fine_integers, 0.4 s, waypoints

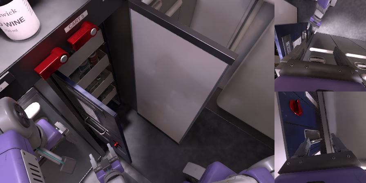R 509 21 660, 82 -32 -47, 36 93 0, 70. L 492 105 1030, 0 0 -100, 0 100 0, 94. Camera 271 51 1541, 29 -35 -89, -80 -61 -3
50948,2088,65969,3790,20329,-2295,7000,49201,10498,102961,1,-31404,-13,9400

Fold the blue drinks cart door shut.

50980,2092,61781,3768,20322,-2208,7000,49226,10496,98800,-9,-31424,3,9400
